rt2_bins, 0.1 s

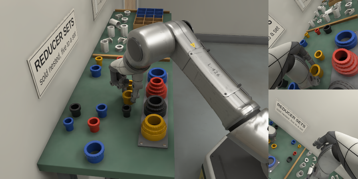R 558 -45 314, 0 0 -100, 100 0 0, 104, tips 9 -10 133, 25 112 135, 7 113 135, -11 113 131. L 659 189 33, 0 0 -100, -57 82 0, 20, tips 14 -25 134, 16 -76 136, 7 -47 80, -11 -44 71. Camera 631 741 469, 2 -79 -61, -100 -2 0

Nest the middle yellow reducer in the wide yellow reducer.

0 128 128 128 128 128 128 0 128 128 128 128 128 128 128 128 128 128 128 128 128 129 130 128 128 128 247 129 121 126 129 134 125 128 128 128 128 128 128
